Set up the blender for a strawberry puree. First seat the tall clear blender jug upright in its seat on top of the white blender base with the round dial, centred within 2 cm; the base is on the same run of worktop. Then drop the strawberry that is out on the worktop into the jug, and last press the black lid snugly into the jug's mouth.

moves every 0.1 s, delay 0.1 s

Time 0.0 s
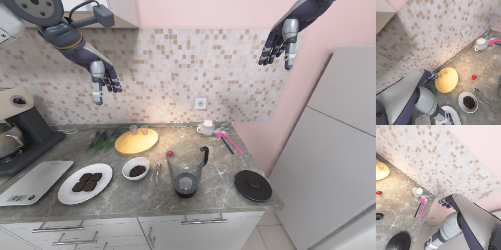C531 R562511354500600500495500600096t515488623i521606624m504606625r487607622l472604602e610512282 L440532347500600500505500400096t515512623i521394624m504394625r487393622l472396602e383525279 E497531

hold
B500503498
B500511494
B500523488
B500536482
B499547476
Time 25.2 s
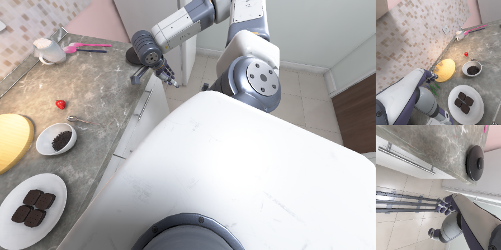C566 R483622355563577496446548570050t515514625i521579625m504579625r488580622l473582610e539545371 L391549225492599507575510435096t515512623i521394624m504394625r487393622l472396602e409538129 E440566

R531546477501502491500e487521502 Le500500501
R531545475501502491500e483521502
R531543474501503491500e484526501
R531542473501503491500e482528500
R532541472500502491500
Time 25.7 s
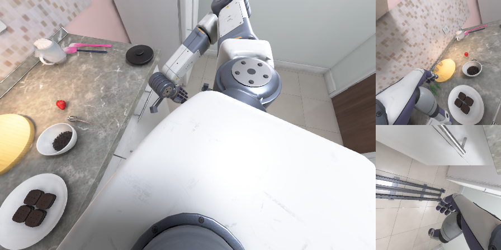C566 R499645343574567494457554573050t515514625i521579625m504579625r488580622l473582610e532556372 L391550225492599507575510435096t515512623i521394624m504394625r487393622l472396602e409538129 E440566

R531538472500502492500
R521524481500501495500
R509510492
hold
hold
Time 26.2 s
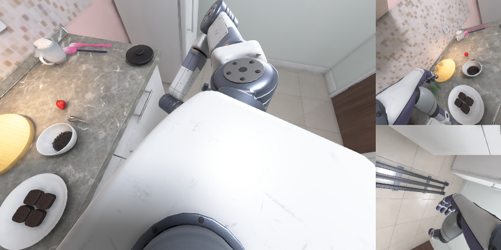C566 R510657334580559493464557574050t515514625i521579625m504579625r488580622l473582610e525566371 L391549225492599507575510435096t515512623i521394624m504394625r487393622l472396602e409537129 E440566

hold
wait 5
R501501498500502500500
R504503495500506499500
R507505491499510498500
R510507488499514497500
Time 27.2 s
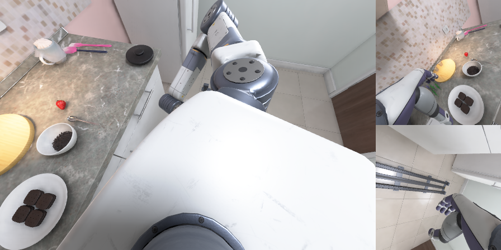C566 R510657333580559490467557575050t515514625i521579625m504579625r488580622l473582610e525566371 L391549225492599507575510435096t515512623i521394624m504394625r487393622l472396602e409538129 E440566

R514508484498518496500
R516510480499523494500e499506499
R518510476500527492500e497508498
R518510472501531491500e499509498
R519510468503535488500
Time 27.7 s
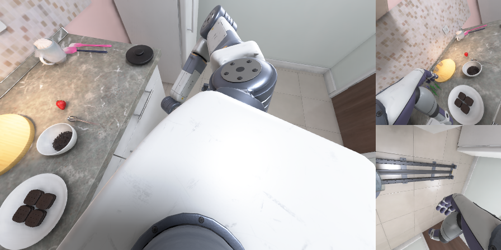C566 R517661323577552463498560580050t515514625i521579625m504579625r488580622l473582610e525570370 L391550225492599507575510435096t515512623i521394624m504394625r487393622l472396602e409538129 E440566

R517509466505539486500
R516508464506541483500
R514507463509543479500
R511507462511545474500e502514496
R507506462513546470500
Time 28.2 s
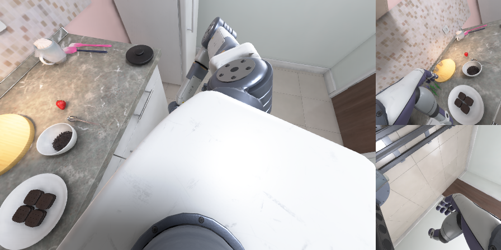C566 R525665305550541424562544564050t515514625i521579625m504579625r488580622l473582610e527577368 L391549225492599507575510435096t515512623i521394624m504394625r487393622l472396602e409538129 E440566

R504506463515548466500
R501507465516547461500
R498508468517546456500
R495510471517546452500
R492512475516545448500
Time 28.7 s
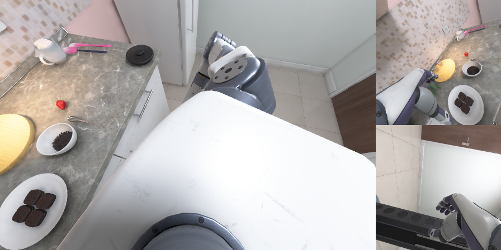C566 R525668288511546412599489506050t515514625i521579625m504579625r488580622l473582610e529585365 L391549225492599507575510435096t515512623i521394624m504394625r487393622l472396602e409538129 E440566

R491514479514543445500
R489517483511542442500
R489519488509541441500
R490522493507539440500e517515488
R491525497504539439500
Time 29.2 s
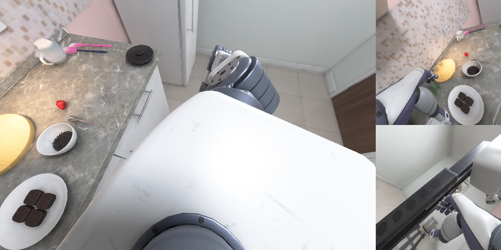C566 R520677276504566425519426436050t515514625i521579625m504579625r488580622l473582610e533594360 L391550225492599507575510435096t515512623i521394624m504394625r487393622l472396602e409538129 E440566

R492527501500538441500
R494530506498538443500
R496531510496538445500
R500532514495537448500
R503532517494535453500
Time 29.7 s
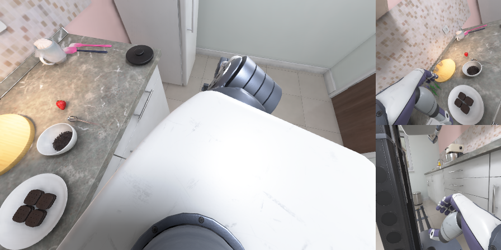C566 R517690277518554418416464458050t515514625i521579625m504579625r488580622l473582610e541601354 L391550225492599507575510435096t515512623i521394624m504394625r487393622l472396602e410538129 E440566

R506532519493534457500
R509531519493533461500
R512529519493532464500
R513526519494529469500
R514523519494526474500
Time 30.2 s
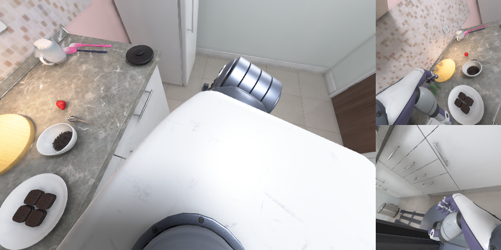C566 R519705286499536407407534514050t515514625i521579625m504579625r488580622l473582610e547605349 L391550225492599507575510435096t515512623i521394624m504394625r487393622l472396602e410538129 E440566

R514520517495522478500
R513517515496519482500
R511513511497515486500
R509509509498512490500
R505506505499507494500
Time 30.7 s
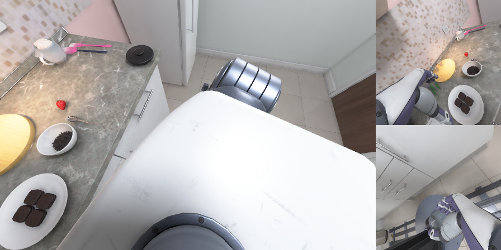C566 R525714294477532408435565539050t515514625i521579625m504579625r488580622l473582610e551606346 L391550225492599507575510435096t515512623i521394624m504394625r487393622l472396602e409538129 E440566

R502503503500503497500
R500501501500501499500
hold
hold
hold
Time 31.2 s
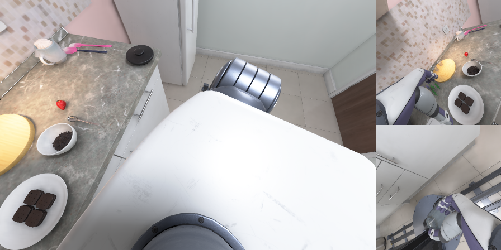C566 R526716296472533410442570543050t515514625i521579625m504579625r488580622l473582610e552606345 L391550225492599507575510435096t515512623i521394624m504394625r487393622l472396602e409538129 E440566

hold
hold
R501500499
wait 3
R500501500 L500501500
R500504500e502504500 L500504500e500505500
R500510500e502510500 L500510500e500511500
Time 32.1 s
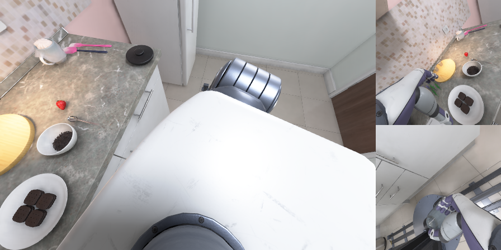C566 R526716295472533410442569543050t515514625i521579625m504579625r488580622l473582610e552606345 L391550225492599507575510435096t515512623i521394624m504394625r487393622l472396602e409538129 E440566

R500517500e501517501 L500517500e500518500
R500522500e500522500 L500522500e500522500
R500528500e498527497 L500528500e501526499
R500529500e498528496 L500529500e501525498
R500526500e499526498 L500526500e501524499
